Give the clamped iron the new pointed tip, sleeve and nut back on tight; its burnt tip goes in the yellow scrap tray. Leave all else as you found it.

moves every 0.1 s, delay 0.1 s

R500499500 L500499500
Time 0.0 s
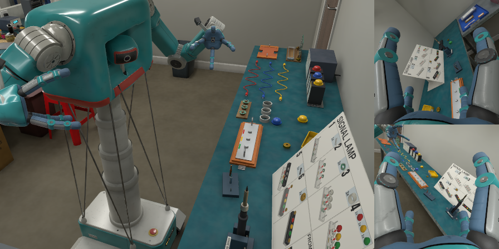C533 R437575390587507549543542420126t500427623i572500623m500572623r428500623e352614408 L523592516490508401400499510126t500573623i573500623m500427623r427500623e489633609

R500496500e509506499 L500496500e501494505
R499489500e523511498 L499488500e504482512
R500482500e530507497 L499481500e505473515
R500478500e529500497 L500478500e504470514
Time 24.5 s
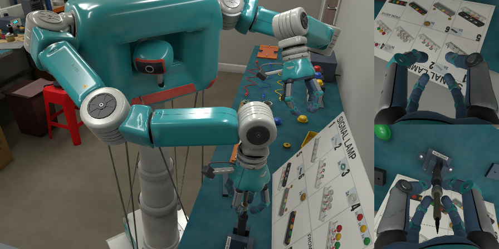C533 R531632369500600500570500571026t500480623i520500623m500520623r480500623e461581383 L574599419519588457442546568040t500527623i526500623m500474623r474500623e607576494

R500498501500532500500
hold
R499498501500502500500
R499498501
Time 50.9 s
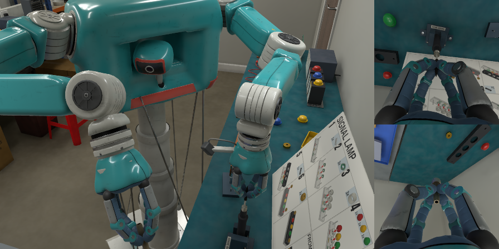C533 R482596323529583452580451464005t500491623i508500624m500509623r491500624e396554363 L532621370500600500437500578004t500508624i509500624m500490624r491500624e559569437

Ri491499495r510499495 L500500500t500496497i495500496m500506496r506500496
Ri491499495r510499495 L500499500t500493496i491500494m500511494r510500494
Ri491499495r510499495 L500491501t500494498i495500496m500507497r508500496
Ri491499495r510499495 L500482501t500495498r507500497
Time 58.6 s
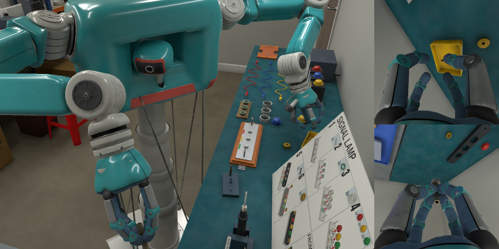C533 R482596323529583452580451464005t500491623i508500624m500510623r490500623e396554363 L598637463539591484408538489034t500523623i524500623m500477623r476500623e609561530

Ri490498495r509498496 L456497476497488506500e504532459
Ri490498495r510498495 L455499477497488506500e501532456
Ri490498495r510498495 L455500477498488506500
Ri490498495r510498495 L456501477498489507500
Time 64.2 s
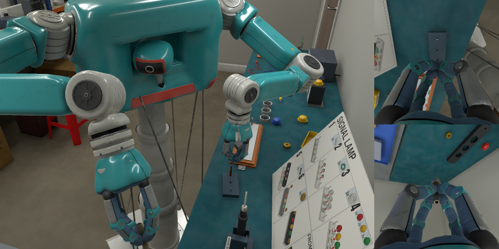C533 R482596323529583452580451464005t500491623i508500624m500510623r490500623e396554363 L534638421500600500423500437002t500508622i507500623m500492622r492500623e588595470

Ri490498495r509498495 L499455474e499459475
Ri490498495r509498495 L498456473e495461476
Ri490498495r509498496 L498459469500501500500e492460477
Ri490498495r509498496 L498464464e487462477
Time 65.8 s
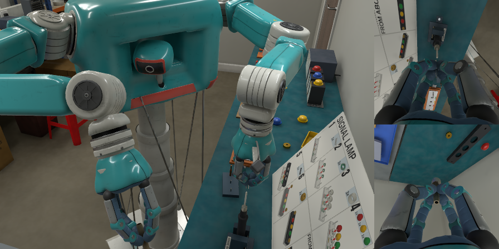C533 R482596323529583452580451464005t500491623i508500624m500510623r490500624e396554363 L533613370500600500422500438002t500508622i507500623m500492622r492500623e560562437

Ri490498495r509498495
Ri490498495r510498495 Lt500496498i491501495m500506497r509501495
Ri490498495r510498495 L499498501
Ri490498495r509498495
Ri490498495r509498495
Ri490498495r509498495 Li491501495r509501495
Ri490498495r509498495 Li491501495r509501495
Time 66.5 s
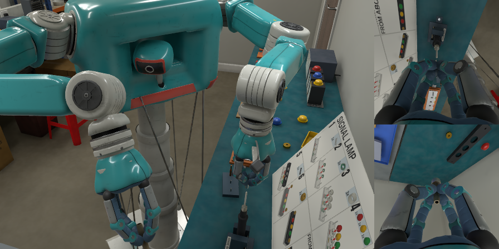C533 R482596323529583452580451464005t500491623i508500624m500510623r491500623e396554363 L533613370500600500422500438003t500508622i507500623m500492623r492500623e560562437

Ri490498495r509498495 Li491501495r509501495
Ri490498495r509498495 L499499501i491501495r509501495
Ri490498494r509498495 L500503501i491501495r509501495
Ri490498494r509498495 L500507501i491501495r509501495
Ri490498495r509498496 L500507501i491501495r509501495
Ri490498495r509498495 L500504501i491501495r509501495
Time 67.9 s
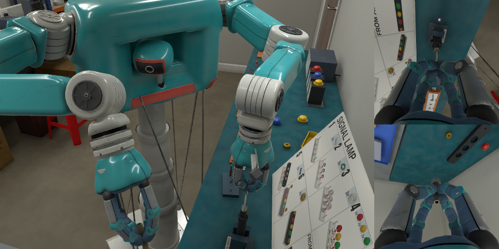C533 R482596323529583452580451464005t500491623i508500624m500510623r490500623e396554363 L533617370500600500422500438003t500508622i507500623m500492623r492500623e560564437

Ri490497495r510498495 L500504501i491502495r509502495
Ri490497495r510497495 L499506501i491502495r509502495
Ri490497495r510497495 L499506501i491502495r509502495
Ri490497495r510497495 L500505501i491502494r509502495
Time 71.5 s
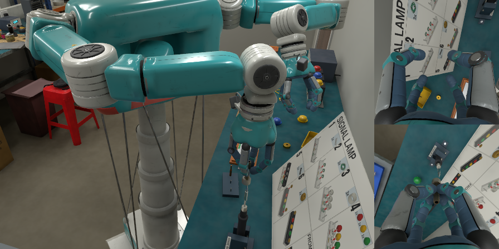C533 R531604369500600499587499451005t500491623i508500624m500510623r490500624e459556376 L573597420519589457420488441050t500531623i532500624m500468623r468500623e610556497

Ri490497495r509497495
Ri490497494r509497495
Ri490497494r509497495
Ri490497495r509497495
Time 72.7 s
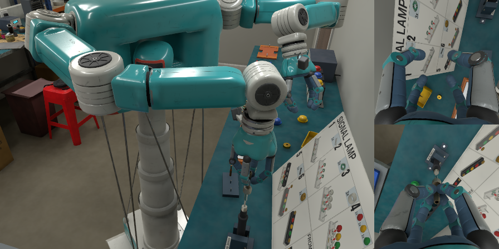C533 R532613369500600500587500451005t500491623i508500624m500510623r490500624e460560378 L574597420519588457420488441050t500531623i532500624m500468623r468500623e610556498

R499505501i490497495r510497495
Ri490497495r510497495
Ri490497495r510497495
Ri490497494r509497495
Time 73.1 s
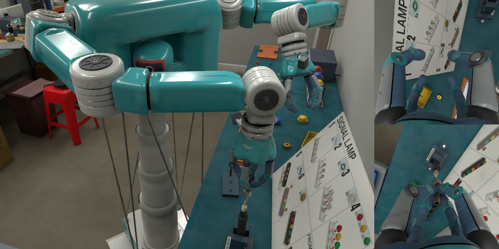C533 R532614369500600499587500451005t500491622i508500624m500510622r490500624e460561377 L574597421519588457420488441050t500531623i532500624m500468623r468500623e610556498

Ri490497494r509497495
Ri490497495r509497495
R499501502i490497495r510497495
R498500503i490497495r510497495
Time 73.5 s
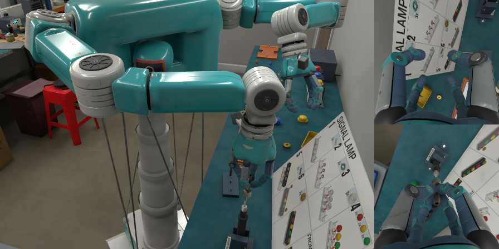C533 R532614369500600499587500451005t500491622i508500623m500510622r490500623e460561377 L574597420519588457420488441050t500531623i532500624m500468623r468500623e610556498

R496500502i490497495r509497495
R496501500i490497495r509497495
R497501498i490497495r509497495
R500501497i490497495r509497496
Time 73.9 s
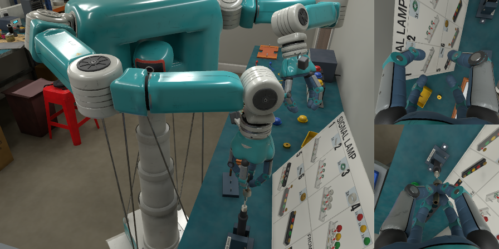C533 R531614369500600499587499451005t500491622i508500624m500510622r491500623e459561377 L574597420519588457420488441050t500531623i532500624m500468623r468500623e610556498

R502501497i490497495r509497496
R504499499i490497495r509497496
R503498502i490497495r510497495
R503498504i490497495r510497495
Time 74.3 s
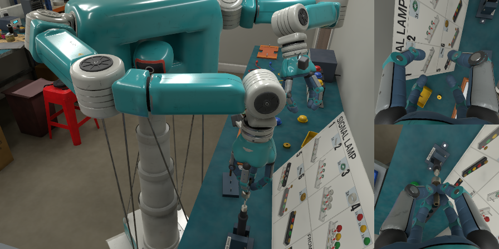C533 R532615368500600500587500451005t500491622i508500624m500510623r490500624e461561378 L574597420519588457420488441050t500531623i532500624m500468623r468500623e610556498

R501498505i490497495r510497495
R499498505i490497495r510497495
R496499504i490497495r510497495
R495499502i490497495r510497495
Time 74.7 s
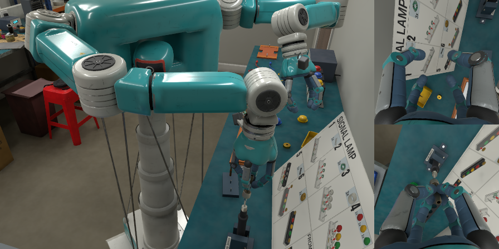C533 R533615369500600499587500451005t500491622i508500624m500510623r490500624e461561378 L574597420519588457420488441050t500531623i532500624m500468623r468500623e610556498

R496499500i490497495r510497495
R498499498i490497495r510497495
R500499498i490497495r510497495
R502500500i490497495r510497495
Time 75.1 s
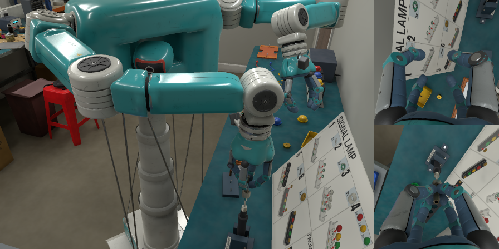C533 R531615369500600500587500451005t500491623i508500624m500510623r490500624e460561377 L574597420519588457420488441050t500531623i532500624m500468623r468500623e610556498

Ri490497494r510497495
Ri490497494r510497495
Ri490497495r510497495
Ri490497495r510497495
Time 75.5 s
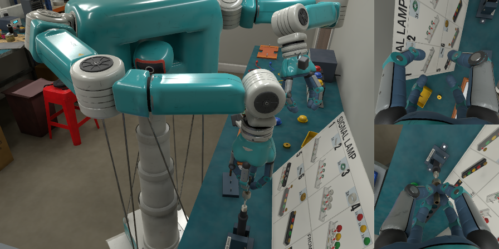C533 R532616369500600500587500451005t500491623i508500624m500510623r490500624e460561378 L574597420519588457420488441050t500531623i532500624m500468623r468500623e610556498

R499500500i490497495r510497495
R499506500i490497495r510497495
R499512501i490497495r510497495
R500514501i490497495r510497495
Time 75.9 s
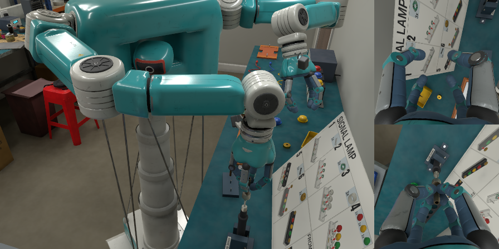C533 R532618369500600500587500451005t500491623i508500624m500510623r490500624e460563378 L574597420519588457420488441050t500531623i532500624m500468623r468500623e610556498

R500513501i490497495r510497495
R499511501i490497495r510497495
R499508501i490497495r510497495
R500506501i490497495r510497495
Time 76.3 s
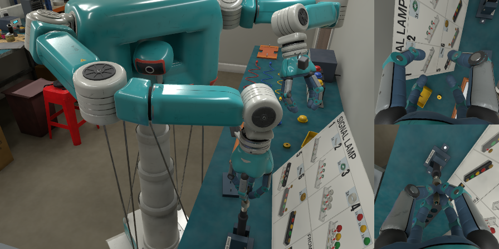C533 R532624369500600500587500451005t500491623i508500624m500510623r490500624e460566378 L574597420519588457420488441050t500531623i532500624m500468623r468500623e610556498

R500504501i490497495r510497495
Ri490497495r510497495
Ri490497495r510497495
Ri490497495r510497495
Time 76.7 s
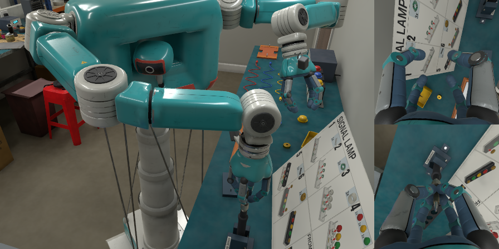C533 R532625369500600499587500451005t500491623i508500624m500510623r490500624e461567378 L574597420519588457420488441050t500531623i532500624m500468623r468500623e610556498

Ri490497495r510497495
Rt500503499i493498497m500496499r507498497
Rt500501499i498500499m500499499r502500499
Rt500499500i501500500m500501500r499500500
R500500500500499500500t500497500i502500500m500502500r498500500
Rt500496500i504500500m500504500r497500500
R499499501t500495500i507500499m500506500r494500499
R499498501500499500500t500493500i510500499m500507500r492500499
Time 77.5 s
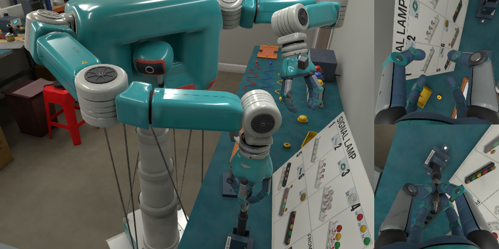C533 R532626369500600500588500452010t500488623i510500624m500512623r488500624e461567378 L574597420519588457420488441050t500531623i532500624m500468623r468500623e610556498

Ri508500499
R500500501500499500500i505500500r496500500
R500505501500497500500i502500500
R499510501500494500500
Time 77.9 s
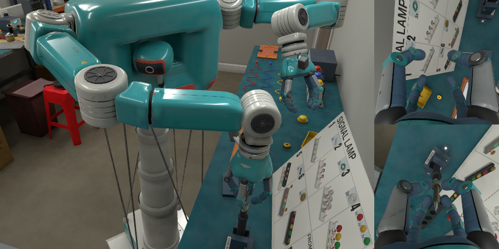C533 R532626369500600500588500453023t500481623i519500623m500518623r481500623e461567378 L574597420519588457420488441050t500531623i532500624m500468623r468500623e610556498

R499512501500494500500
R499509501500495500500
R499504501
hold
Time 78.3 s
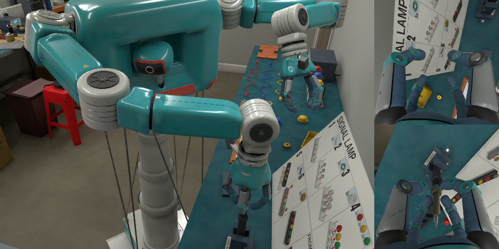C533 R532631369500600500592500461024t500481623i520500623m500519623r481500623e461569379 L574597420519588457420488441050t500531623i532500624m500468623r468500623e610556498

hold
R500498500t500501500i499500500m500499500r501500500
Rt500504500i495500500m500496500r505500500
R500498501500501499500
R500498501500503500500t500504500i495500500m500496500r505500500
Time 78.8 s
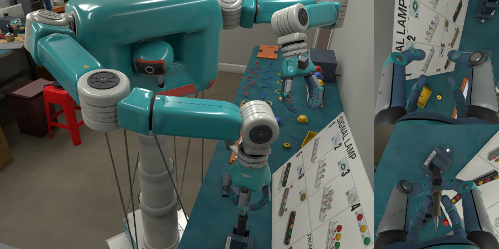C533 R532631369500600500592500461022t500482623i518500623m500518623r482500623e461569379 L574597420519588457420488441050t500531623i532500624m500468623r468500623e610556498

R499499501500506500500t500504500i495500500m500496500r505500500
R500499501500512500500t500504500i495500500m500496500r505500500
R500499501500528500500t500499500i495500500m500499500r500500499
R500499501500543500500t500504498i494500497m500495498r507500497e500507502
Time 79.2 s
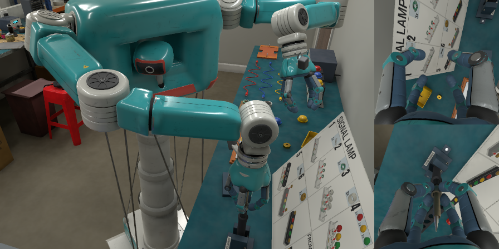C533 R532631369500600500585500447014t500486624i513500624m500514624r486500624e461569379 L574597420519588457420488441050t500531623i532500624m500468623r468500623e610556498

R499499501500550500500t500510494i486500491m500486492r516500491
R499499501499552500500t500516491i480500486m500479487r524500486
R499499501499551501500i479500486m500478486r524500485
R499498501500551500500m500479487
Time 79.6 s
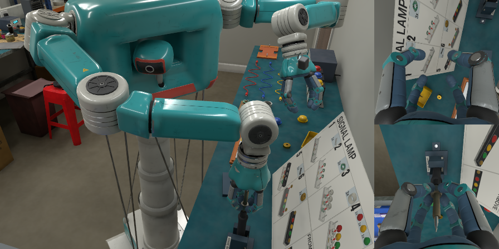C533 R532631369500600500526500403011t500488622i512500622m500513622r487500623e461572380 L574597420519589458420488441050t500531623i532500624m500468623r468500623e610556498

R499498501500552500500
R499498501500552500500
R500498501499551500500
R500498501499551500500
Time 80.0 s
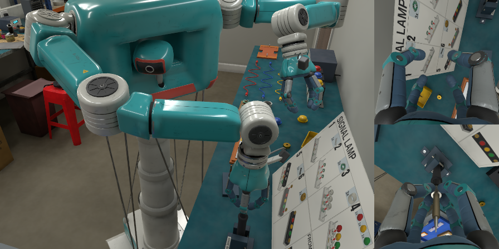C533 R532632369500600500459500409011t500488622i512500622m500512622r487500623e460572380 L574597420519589458420488441050t500531623i532500624m500468623r468500623e610556498

R500498501500552500500
R500498502500552500500
R500498502500551500500e500505501
R500498502500551500500
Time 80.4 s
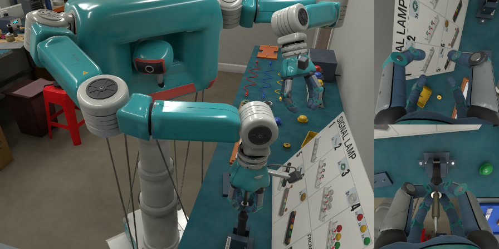C533 R532632369500600500407500464011t500488622i512500622m500512622r487500623e460573380 L574597420519589457420488441050t500531623i532500624m500468623r468500623e610556498

R500498502499551500500
R500498502499552501500
R500498502500552500500
R500498501500551500500e500508503
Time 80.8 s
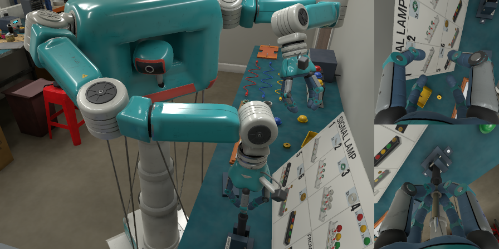C533 R531632369500600500408500539011t500488622i512500623m500512622r487500623e460575380 L574597420519589457420488441050t500531623i532500624m500468623r468500623e610556498

R501498501500551500500
R501498501499552500500
R501498501499551500500
R501497501500551500500
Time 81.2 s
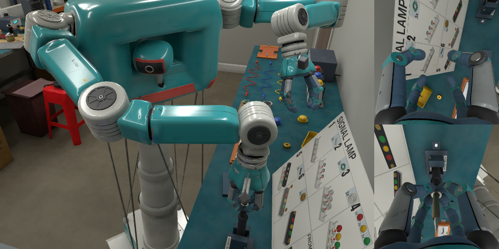C533 R531632369500600500462500592011t500488622i512500623m500512622r487500623e460578381 L574597420519588457420488441050t500531623i532500624m500468623r468500623e610556498

R501497501500552500500
R501498501500552500500
R501497501499551500500
R501497500499551500500
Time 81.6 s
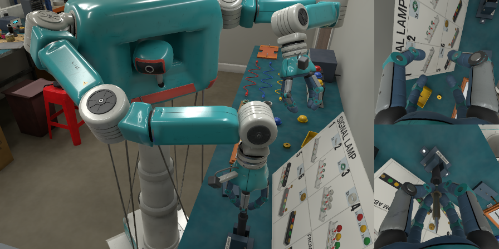C533 R531632369500600500546500589011t500488622i512500623m500512622r487500623e461580382 L574597420519588457420488441050t500531623i532500624m500468623r468500623e610556498

R501498500500552500500
R500498500500548500500e502507504
R500497500500530500500
R500497500500511500500
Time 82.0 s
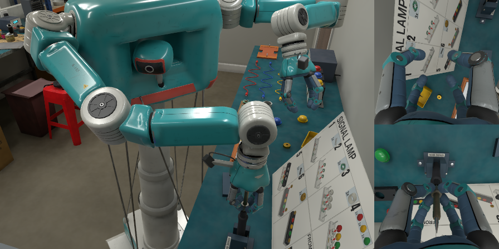C533 R532632369500600500593500537011t500487622i512500623m500512622r487500623e461582384 L574597420519588457420488441050t500531623i532500624m500468623r468500623e610556498

hold
hold
R500497500499499500500t500509496i487500493m500487493r514500493
R500497500499497500500t500502499i498500499m500498499r503500499
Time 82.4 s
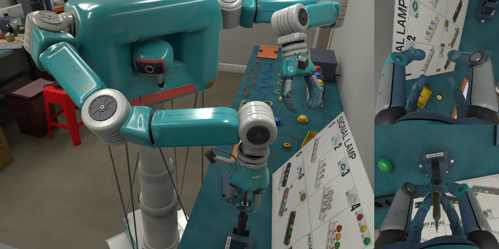C533 R532632369500600500594500533011t500487622i512500623m500512622r487500623e461582384 L574597420519588457420488441050t500531623i532500624m500468623r468500623e610556498

R500498500500494500500t500499500i501500500m500501500r499500500
R500498500500489500500t500498500i502500500m500502500r498500500
R500498500500472500500t500497499i503500499m500503499r497500499
R500499501500455500500t500497499m500503499r497500499
